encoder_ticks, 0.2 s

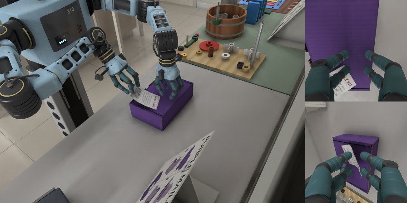R joints 77 34 -82 128 50 -93 -85, 444 -48 946, 53 7 -85, -85 11 -52, 15, tips 19 -15 131, 19 16 131, -19 16 131, -19 -15 131. L joints 82 10 -82 63 -100 92 46, 557 35 902, 0 0 -100, 99 -11 0, 28, tips 19 24 132, 19 -20 131, -19 -20 131, -19 24 132. Torso joints 663. Base. Camera 898 -567 1486, -43 60 -67, 86 51 -8
2927,2435,1113,3503,2612,987,1079,15,19,-15,131,19,16,131,-19,16,131,-19,-15,131,2984,2166,1114,2767,909,3095,2568,28,19,24,132,19,-20,131,-19,-20,131,-19,24,132,663,0,0,2048

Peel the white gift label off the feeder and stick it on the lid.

2909,2648,1221,3540,2841,1073,915,15,19,-15,131,19,15,131,-19,17,131,-19,-15,130,2981,2245,1123,2941,921,3123,2661,24,19,20,131,19,-20,131,-19,-19,131,-19,21,132,663,0,0,2048
